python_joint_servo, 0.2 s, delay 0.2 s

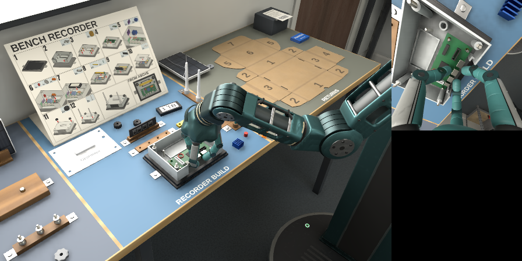R joints 45 25 92 -31 -84 -138, 382 -387 837, 1 -8 -100, 4 100 -8, 24, tips 0 -21 152, 17 10 152, -17 10 152. Torso joints 634. Base. Camera 846 68 1486, -54 -54 -65, -71 70 1
arm.servo_j([0.777, 0.439, 1.604, -0.543, -1.474, -2.412])
arm.gripper.move(0.024)
arm.move_thumb(0.000, -0.021, 0.152)
arm.move_index(0.017, 0.010, 0.152)
arm.move_middle(-0.017, 0.010, 0.152)
torso.move(0.634)
base.move(0.000, 0.000, 0.000)

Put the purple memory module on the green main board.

arm.servo_j([0.778, 0.435, 1.598, -0.543, -1.464, -2.406])
arm.gripper.move(0.025)
arm.move_middle(-0.018, 0.010, 0.152)
torso.move(0.656)
